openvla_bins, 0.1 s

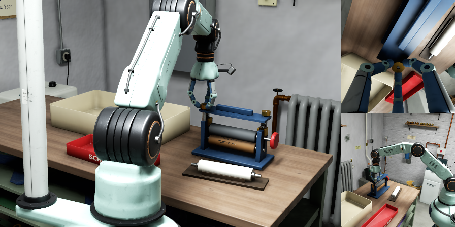R 115 -33 1615, 0 96 29, -47 26 -85, 23, tips 0 -20 146, 17 9 146, -17 10 147. Base. Camera 638, 0 -95 -30

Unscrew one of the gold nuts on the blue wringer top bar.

128 128 128 128 128 128 15 128 125 129 131 130 130 124 129 130 128 128 128
